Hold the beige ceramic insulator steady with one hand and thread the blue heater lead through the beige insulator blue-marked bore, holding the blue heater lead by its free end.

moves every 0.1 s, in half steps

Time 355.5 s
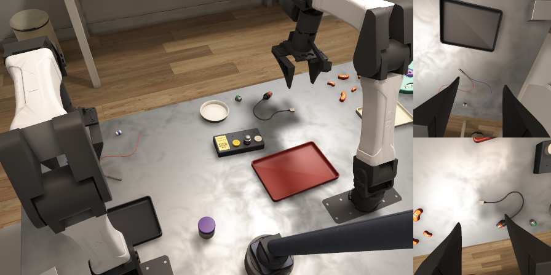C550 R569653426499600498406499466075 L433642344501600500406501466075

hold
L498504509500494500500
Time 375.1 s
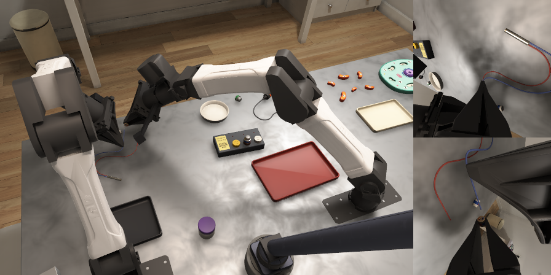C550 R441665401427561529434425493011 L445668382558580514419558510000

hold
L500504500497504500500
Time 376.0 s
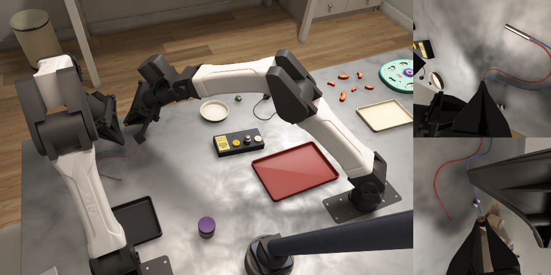C550 R440665401426561529435425493011 L444668383558580514419557511000

R499498502496504502500 L504498514508500496500
L505498512507500498500
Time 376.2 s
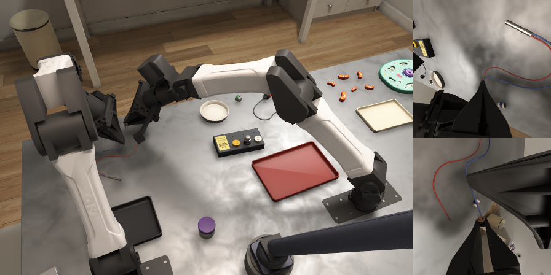C550 R440665401426561529435424494011 L445668384559579516419558513000

L504500508
hold
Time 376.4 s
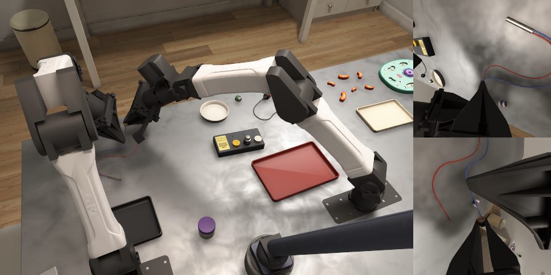C550 R440665401427561529435424495011 L445668385559579517419558513000

hold
L499500504503500500500
L495502509506500502500
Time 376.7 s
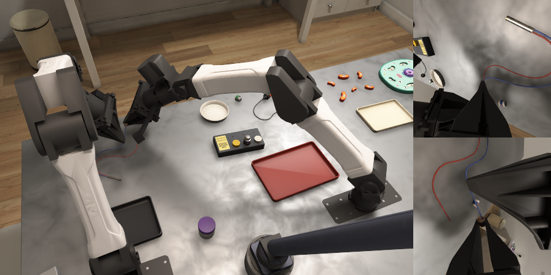C550 R440665401427561529435424495011 L444668385559579517419557513000

L497502510
L498502509506500502500
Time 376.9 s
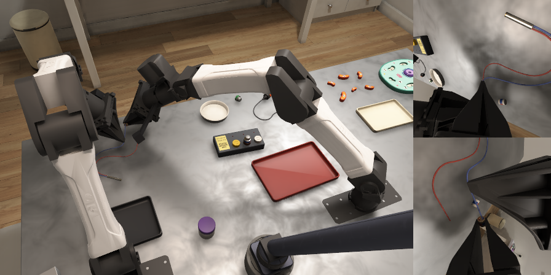C550 R440665401427561529435424495011 L444668386558579518419557514000

L498500509
L496500507504500501500
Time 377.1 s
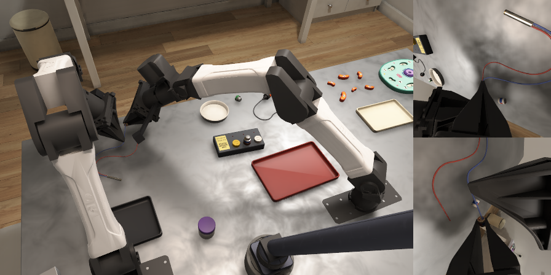C550 R440665401427561529435424495011 L444668387558579519419556515000

L496500507504500501500
L497500510506500502500
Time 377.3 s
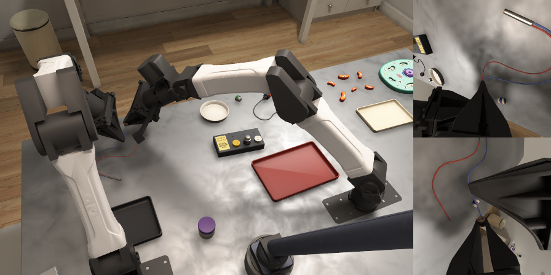C550 R440665401427561529435424495011 L444668387558579520418556515000

L498500509
hold
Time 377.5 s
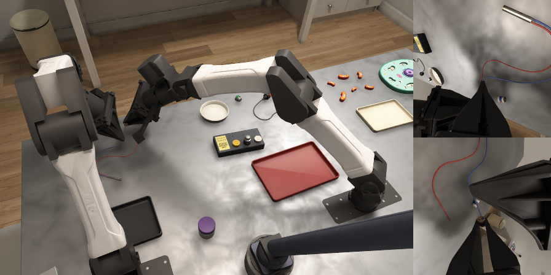C550 R440665401427561529435424495011 L443668388557579521418555516000

hold
L500502510
L499504517502496501500
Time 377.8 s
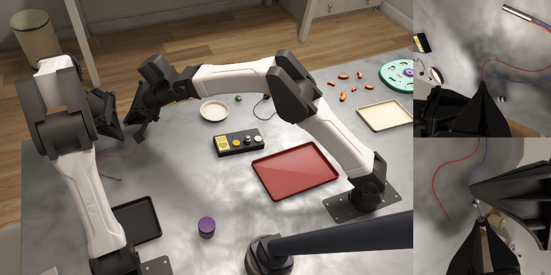C550 R440665401427561529435424495011 L444668388557579521418555516000

L498502522
L497504523502496501500
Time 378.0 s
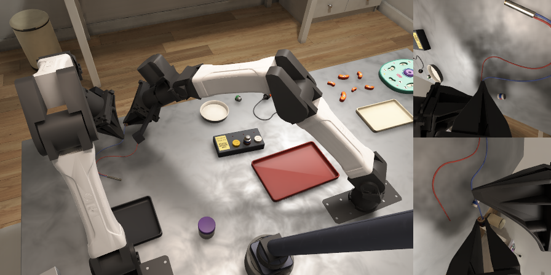C550 R440665401427561529435424495011 L443668390557579522418555515000

L498504524502496501500
L499504523502496501500
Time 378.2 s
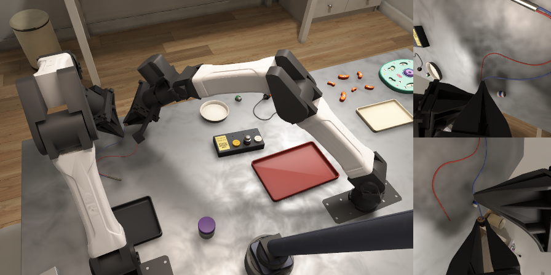C550 R440665401427561529435424495011 L443668391556579523417555513000

L499504523502496501500
L499504523504496501500
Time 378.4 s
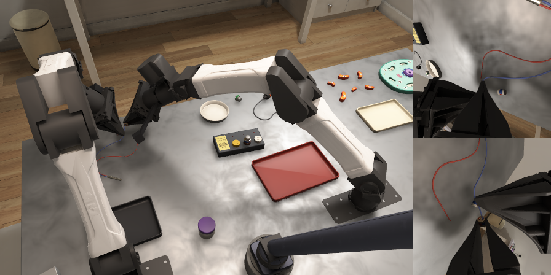C550 R440665401427561529435424495011 L443668393556579524417555513000

L499504523
L499502523502496501500
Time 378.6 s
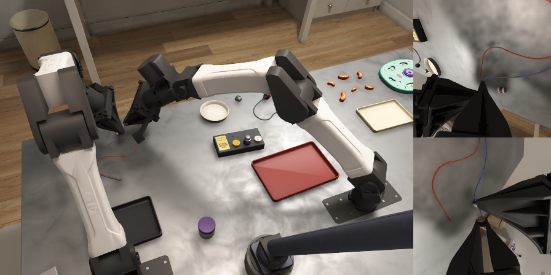C550 R440665401427561529435424495011 L443668394555579526417554512000

L501502524502496501500
L501502524
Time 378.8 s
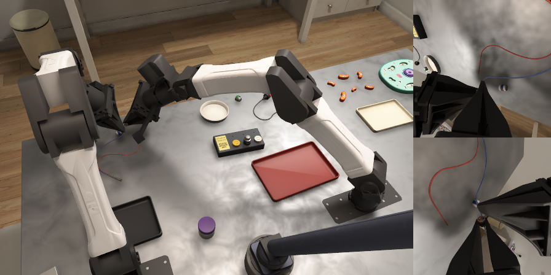C550 R440665401427561529435424495011 L443667395555579526417554511000

L501502524504496501500
L499502523
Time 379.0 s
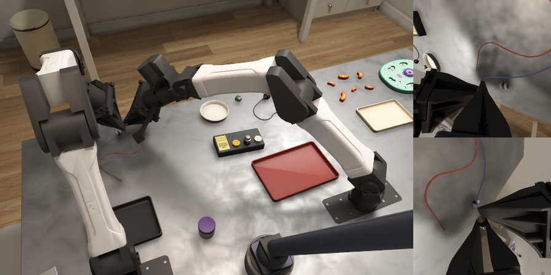C550 R440665401427561529435424495011 L443667397555579528416554511000

L499504517
L499504514
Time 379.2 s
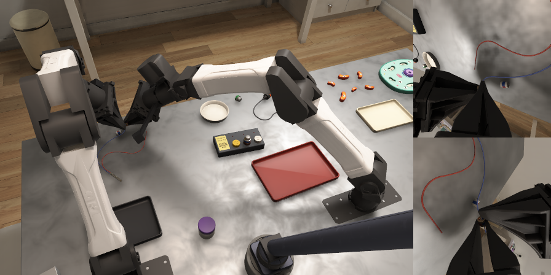C550 R440665401427561529435424495011 L443667397555579528416554511000

hold
hold
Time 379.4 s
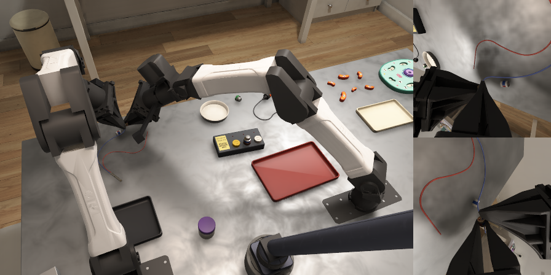C550 R440665401427561529435424495011 L443667398554579528416554511000

hold
L498504509502500501508
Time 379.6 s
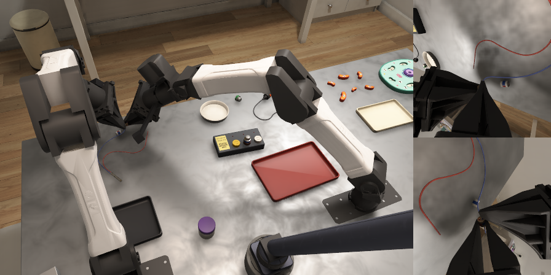C550 R440665401427561529435424495011 L443667398554579528416554511000

hold
hold
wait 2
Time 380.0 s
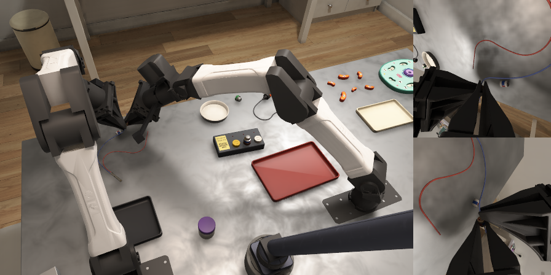C550 R440665401427561529435424495011 L443667398554579528416553511006

L495498503498500499500
L490488497
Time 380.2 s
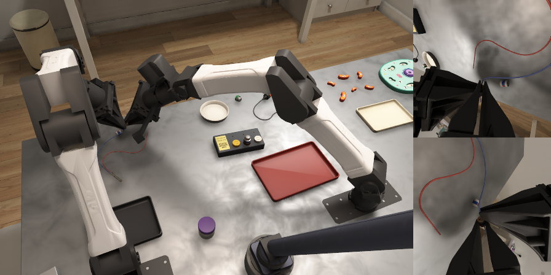C550 R440665401427561529435424495011 L442666397554579528416554510006

L485468493501502498500
R500502500497502500500 L479454488506500499504
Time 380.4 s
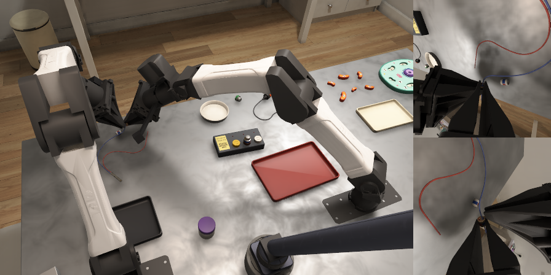C550 R440665401427561529435424495011 L441664396555579527417554511006

R502512494498506493500 L474444481
R504522485500508487500 L475442474504500501514
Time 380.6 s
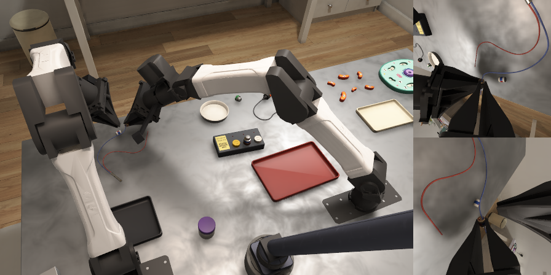C550 R441666400429563530433426496011 L439661394555579527417554510006

R508526484501514480500 L478444467
R508528478501518477500 L484450463506500499522
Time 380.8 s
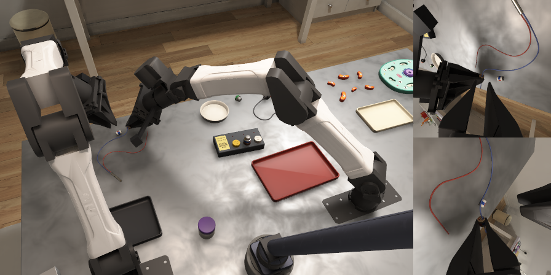C550 R442667399434567534428431499011 L437657391555579527417554510029

R508532475500522474500 L487460466
R508540475500522472500 L491472470
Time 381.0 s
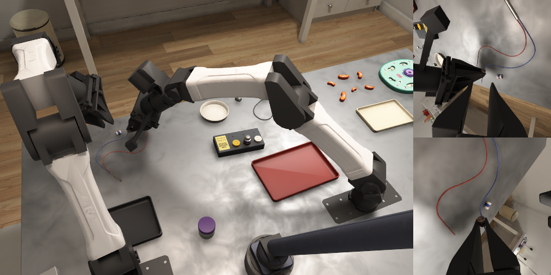C550 R443669397442572538423436504011 L436654388555579529416554511030

R509544479500522472500 L497484479
R510542485500518474500
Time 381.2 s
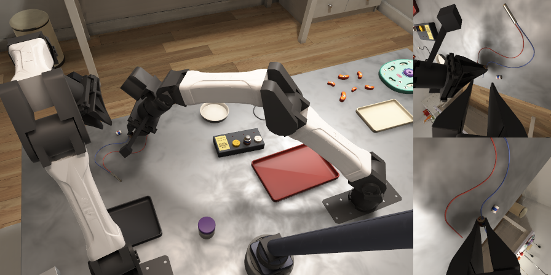C550 R444672395452577542418443510011 L435653387555579528417554511030

R506534489501514483500
R499528494
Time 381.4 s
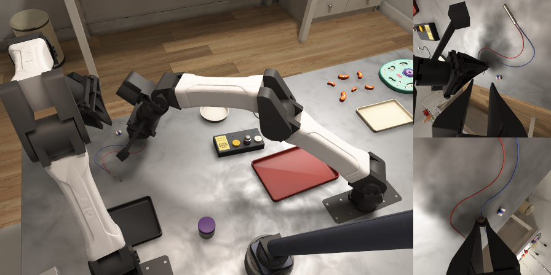C550 R444674394456579544416447512011 L435653387555579528417554511030

R498520496501504498500
R498516496
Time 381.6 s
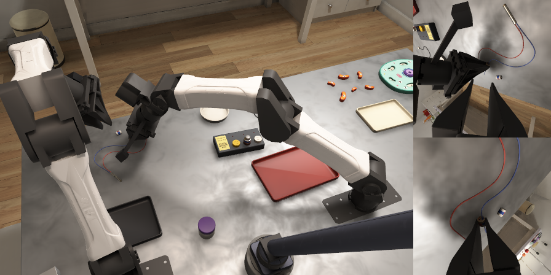C550 R443675394456578544417446513011 L435653387555579528417554511030

hold
hold
R502516494501500498505
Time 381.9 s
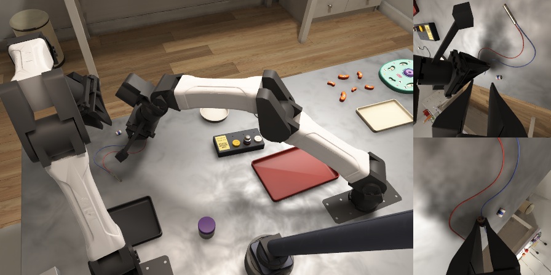C550 R443675394456578544417446513011 L435653387555579528417554511030

hold
hold
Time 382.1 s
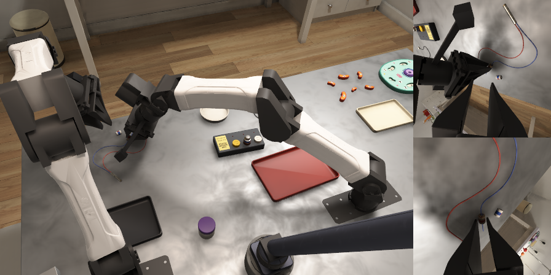C550 R442674394454577545418444512016 L435653387555579528417554511030

hold
R511518493498500493506
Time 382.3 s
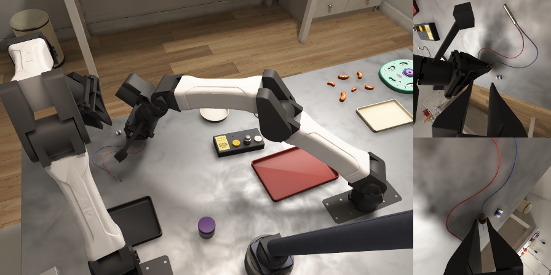C550 R442674394454577545418444512016 L435653387555579528417554511030

R509510495
R514502493499500492500
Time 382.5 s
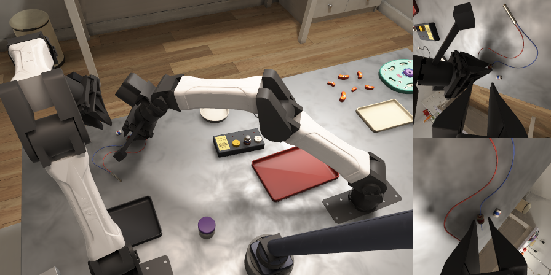C550 R442674395454577545418444513022 L435653387555579528417554511030

R513488490
R513476490500502497500
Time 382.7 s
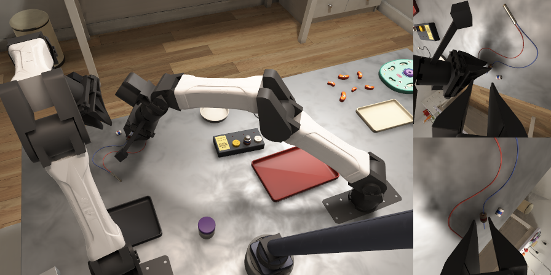C550 R443674394455578544417445513022 L435653387555579528417554511030

R516462487
R518446481
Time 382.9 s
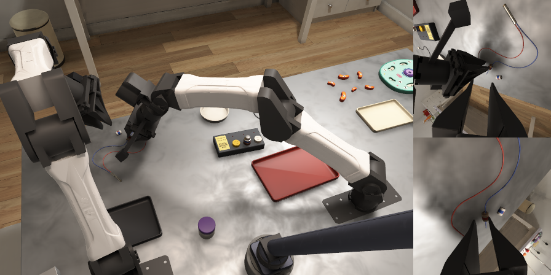C550 R445673393457579544417446514022 L435653387555579528417554511030

R517422480503500503500
R512406482503500505500
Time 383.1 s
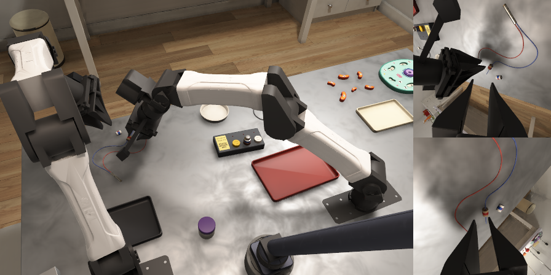C550 R446668392457579544417447513022 L435653387555579528417554511030

R513410485
R511422486
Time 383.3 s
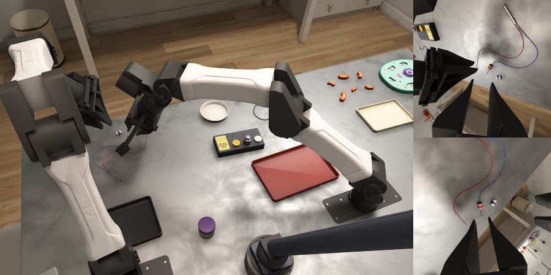C550 R447662390456578544417446513022 L435653387555579528417554511030

R508440491
R506450492
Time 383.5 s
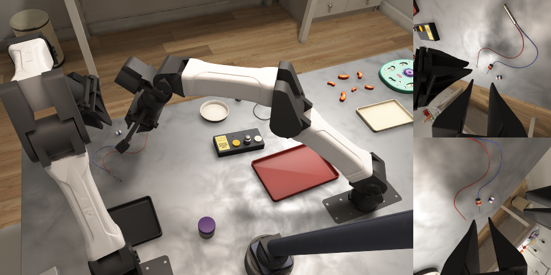C550 R448659389457579544416447513022 L435653387555579528417554511030

R504458495502502504500
hold
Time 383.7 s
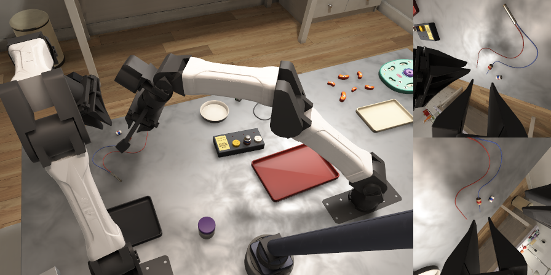C550 R449658389457579544416447513022 L435653387555579528417554511030

hold
hold
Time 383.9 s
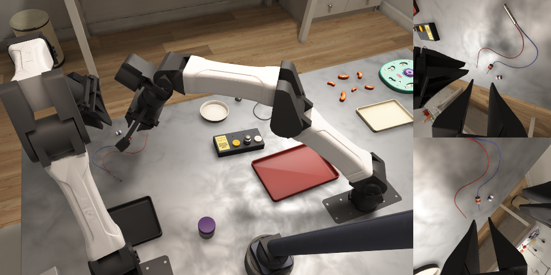C550 R449657389457579544416447513022 L435653387555579528417554511030

hold
hold
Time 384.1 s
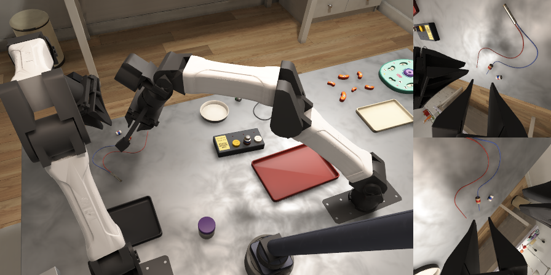C550 R449657389457579544416447513022 L435653387555579528417554511030

hold
hold
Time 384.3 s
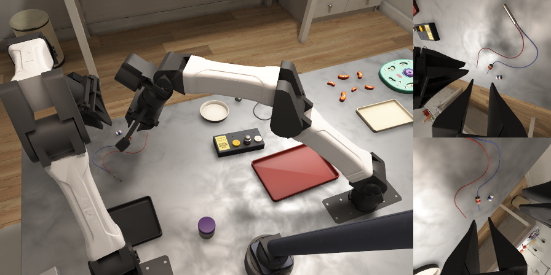C550 R449657389457579544416447513022 L435653387555579528417554511030

hold
hold
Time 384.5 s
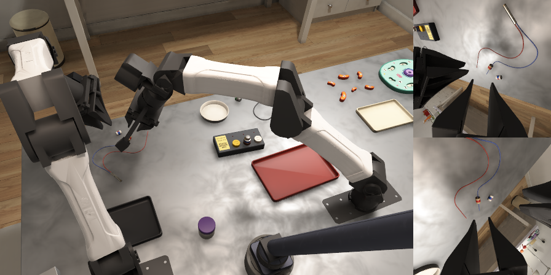C550 R449657389457579544416447513022 L435653387555579528417554511030

done
